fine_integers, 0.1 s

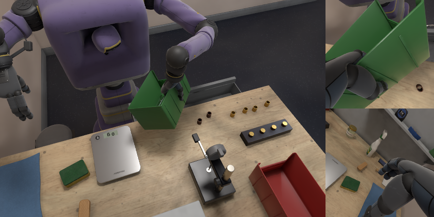R 499 -266 322, 0 0 -100, 100 0 0, 83, tips 17 -11 104, 26 92 107, 7 92 107. L 516 220 172, 39 39 -84, 49 69 54, 0, tips 17 -31 105, 26 -44 105, 7 -44 105. Camera 1024 0 848, -57 18 -80, 31 95 -1
49932,-26557,32229,22215,22201,-36,8260,1668,-1084,10422,2632,9177,10656,718,9177,10656,51633,22041,17237,8798,26469,7403,0,1707,-3109,10471,2632,-4405,10541,718,-4407,10542

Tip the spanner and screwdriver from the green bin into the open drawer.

48934,-28751,32198,22214,22216,-24,8260,1666,-1081,10422,2632,9174,10657,718,9174,10657,51966,22287,18281,10002,24942,8073,0,1918,-5527,9356,2632,-2806,9499,718,-3608,10100
